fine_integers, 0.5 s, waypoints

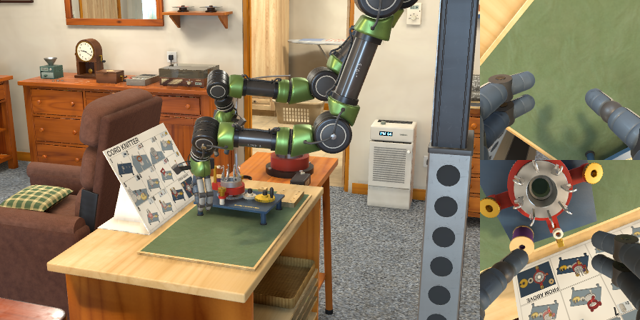R 627 -28 219, 12 15 -98, 24 96 18, 57, tips 0 -38 146, 12 36 147, -12 36 146. L 564 290 148, 0 0 -100, 64 -77 0, 45, tips 0 32 146, 12 -31 147, -12 -30 147. Base. Camera -161 1936 795, 33 -90 -28, -94 -34 -1
62662,-2766,21900,3806,30029,2510,5682,0,-3784,14577,1152,3608,14667,-1151,3606,14633,56446,28960,14765,-29470,-10748,9,4507,0,3179,14552,1151,-3057,14673,-1151,-3018,14667,0,0,0

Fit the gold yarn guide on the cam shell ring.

55400,-3431,29881,-12220,29777,-353,5941,0,-3857,14565,1152,3775,14658,-1151,3773,14625,56476,28975,14743,-29462,-10746,0,4468,0,3184,14547,1151,-3067,14667,-1152,-2953,14661,-1,3,-2
